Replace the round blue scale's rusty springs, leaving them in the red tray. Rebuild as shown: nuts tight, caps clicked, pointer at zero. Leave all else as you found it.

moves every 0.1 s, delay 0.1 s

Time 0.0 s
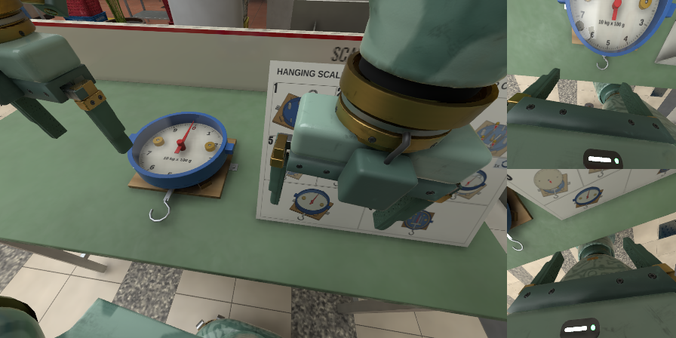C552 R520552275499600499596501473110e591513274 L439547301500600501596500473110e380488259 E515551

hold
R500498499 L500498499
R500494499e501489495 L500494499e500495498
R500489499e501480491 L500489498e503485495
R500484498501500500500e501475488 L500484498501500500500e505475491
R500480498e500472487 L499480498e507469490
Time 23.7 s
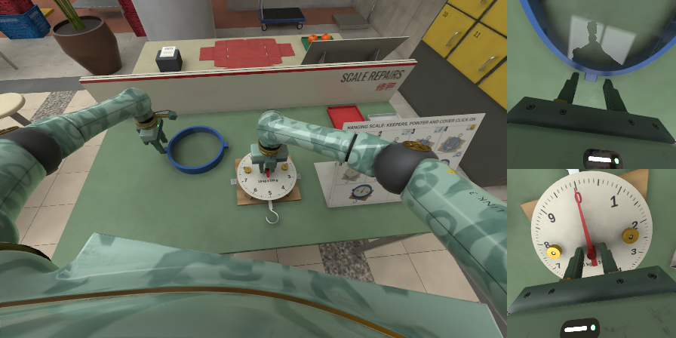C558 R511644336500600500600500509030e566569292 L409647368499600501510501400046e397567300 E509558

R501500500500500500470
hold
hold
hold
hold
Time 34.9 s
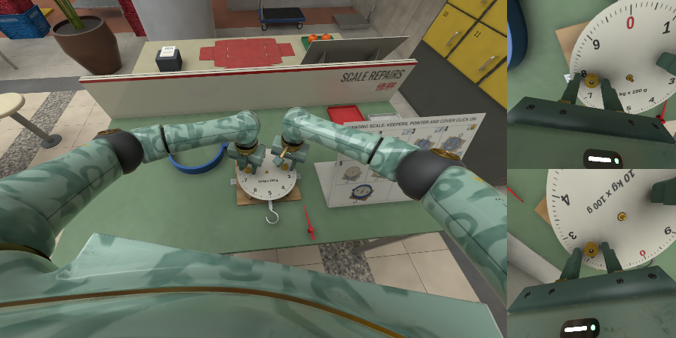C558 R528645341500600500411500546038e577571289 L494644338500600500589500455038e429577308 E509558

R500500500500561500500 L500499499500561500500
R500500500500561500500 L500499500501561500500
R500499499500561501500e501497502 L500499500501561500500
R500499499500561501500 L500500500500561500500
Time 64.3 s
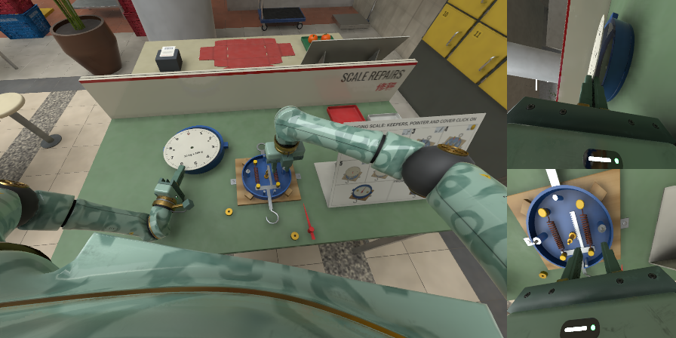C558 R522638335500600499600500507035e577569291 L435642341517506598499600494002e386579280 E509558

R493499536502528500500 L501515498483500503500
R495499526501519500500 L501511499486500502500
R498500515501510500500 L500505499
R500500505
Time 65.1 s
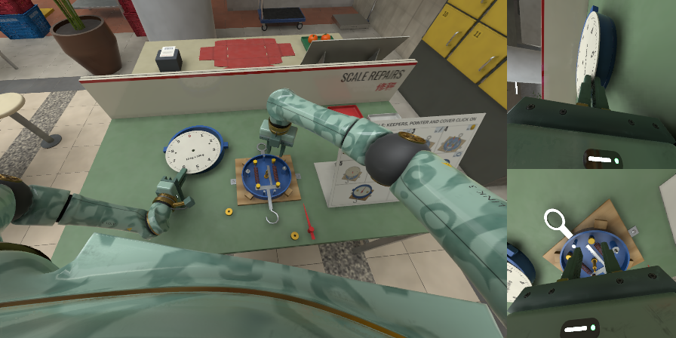C558 R519638351500600500594500466035e561566294 L435648341516523596495597477004e385576281 E509558

R500500500
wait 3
R500515500500500500489 L500501499497500500513
R500530500
R500530499
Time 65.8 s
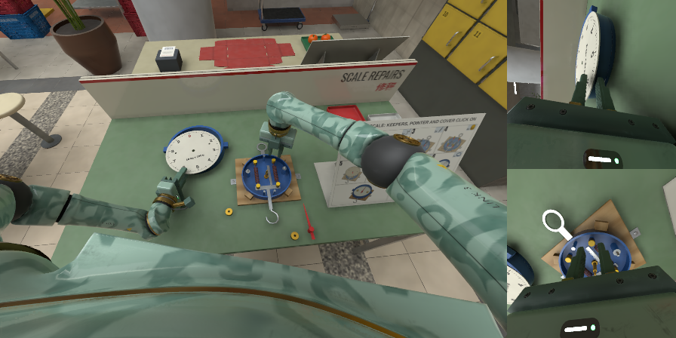C558 R519643351500600500594500466024e559567294 L435648341516525596495597476017e384576281 E509558

R500521499 L500499499
R500511500 L499498493498500500500
R500503500501500500476 L498496486496500500500
R500499500 L497491486487500502500
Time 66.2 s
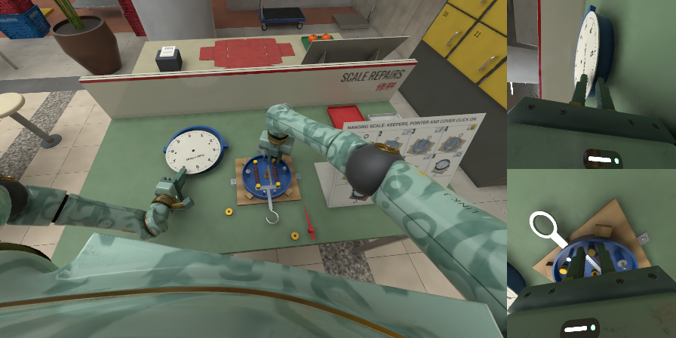C558 R519650351500600500594500466014e553570292 L435648339516527595495596473017e384575281 E509558

L497485489478500504500
L498480491473501505500e479456501
L500480491474501504500
L501486494484501502500
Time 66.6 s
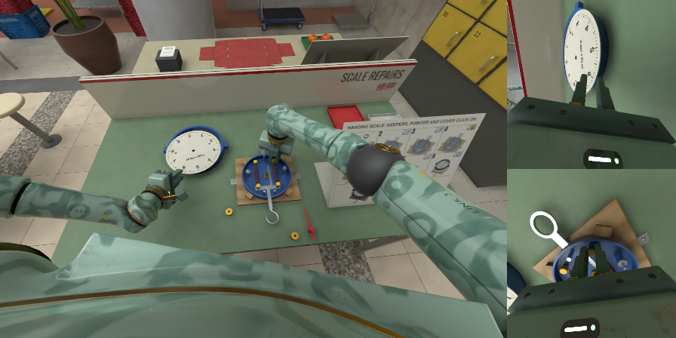C558 R519650351500600500594500466014e554571292 L434641334513556582490583445017e376563280 E509558

L501494497494501501500
hold
hold
R500494500
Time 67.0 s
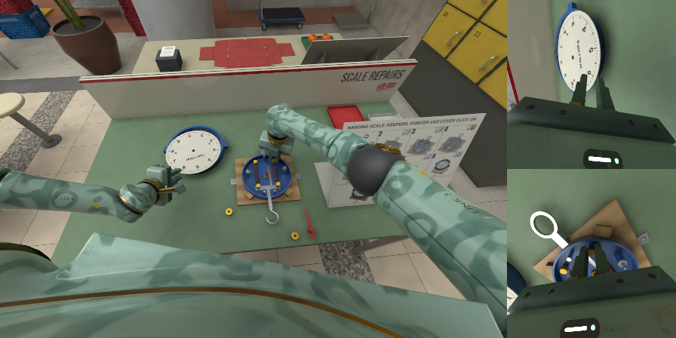C558 R519650351500600500594500466014e554571292 L434639333513564576489577437017e373556280 E509558

R500488499
R500480499
R501475497
R502477486499500501500
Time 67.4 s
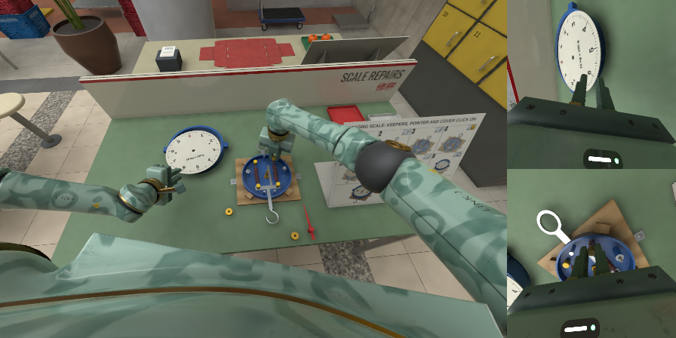C558 R519644351500600501594500466014e557569293 L434639333513564576489577437017e373556280 E509558

R504482472 L503499502499500500500
R507491458e545501493 L515495513494500501500
R508499449 L528491526489500502500
R509503446 L536490531486500503500
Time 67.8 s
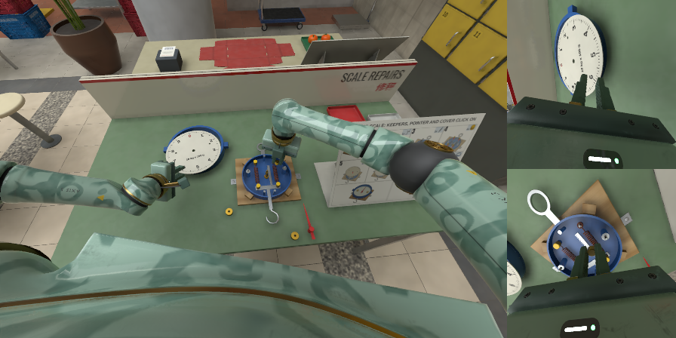C558 R521638339500600502594501466014e573569292 L438638337513568572488573433017e375556282 E509558

R508504447 L538491528485501503519
R508504450 L541493521485506505500
R508505453499499500500 L543496515485512507500e538486541
R510507459499493500500 L545499510485518509500e542484539
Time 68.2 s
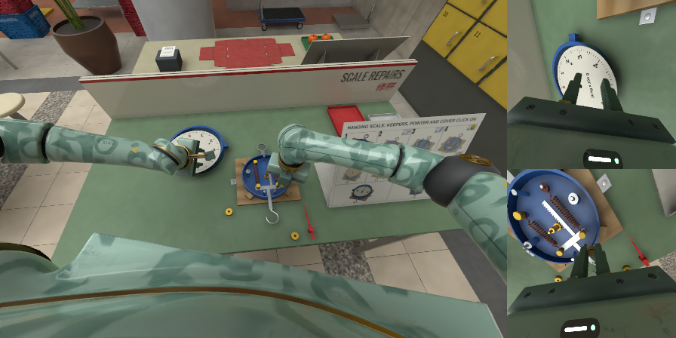C558 R524639318500600501594501466014e588570286 L455635348511583555480556420036e386554297 E509558

R511509464499487499500 L548501507485522510500
R510511468499484499500 L549503503484524510500
R510512471499482500500 L548504501484524511500
R511513473499482500500 L548504501485525511500
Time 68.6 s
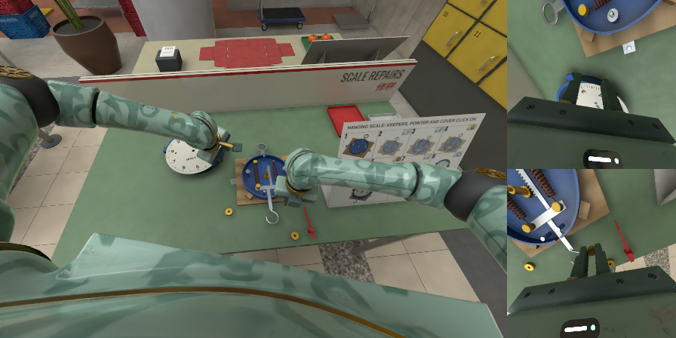C558 R528643303500600501599500484014e595573280 L475636351512594531447533422036e406548313 E509558

R511516475499483500500 L547504501485524510500
R508522481500487500500 L546503501485524510500
R505528488500492500500 L542502500486522509500
R503526494500496500500 L529501499491515506500
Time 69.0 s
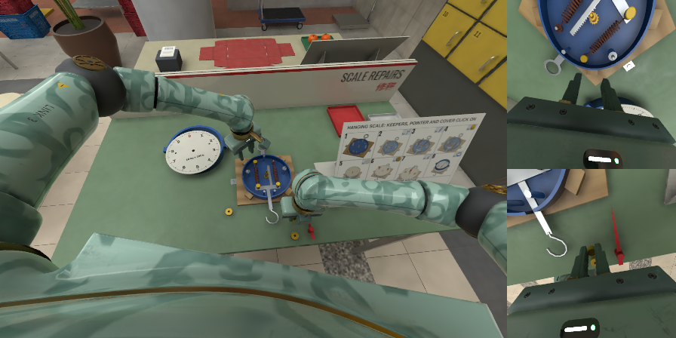C558 R532651294500600500600500506014e600577274 L495637351504600507419507441036e432548320 E509558

R501518498 L516500499496508502500
R499509500 L505500499
L501500500500500500500
hold
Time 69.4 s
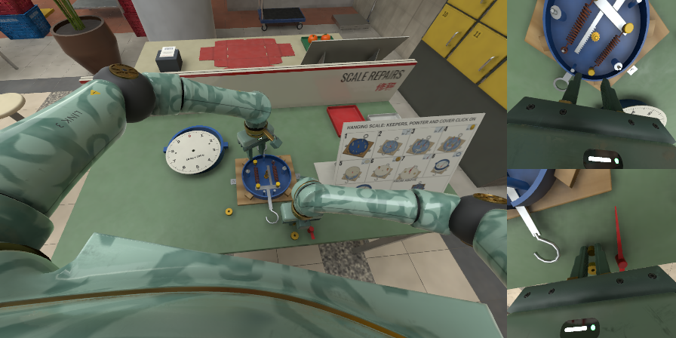C558 R533657294500600500600500509014e599580272 L501638351500600500413500450036e444551320 E509558

hold
L499499500500500500500
L499499500
hold
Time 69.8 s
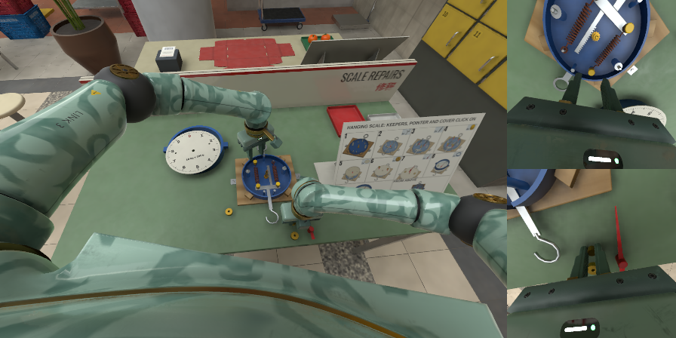C558 R533657293500600500600500509014e599580272 L501638351500600500414500450036e444551320 E509558

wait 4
L499500501
hold
hold
hold
R499504499500500500512 L500514500500500500488
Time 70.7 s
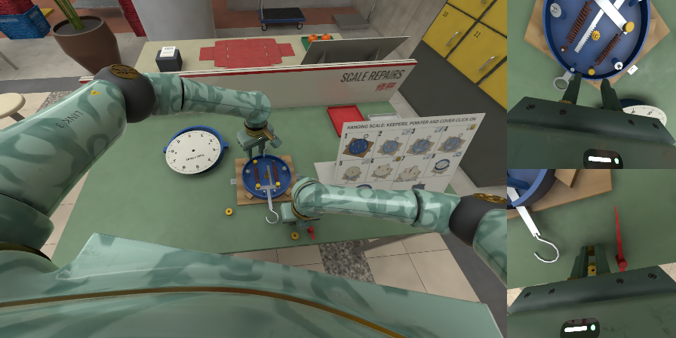C558 R533657293500600500600500509014e599580272 L501638351500600500414500450036e444552320 E509558

L500528500
R499503500 L500529499
R500497501 L500520500
R500487500 L500510499
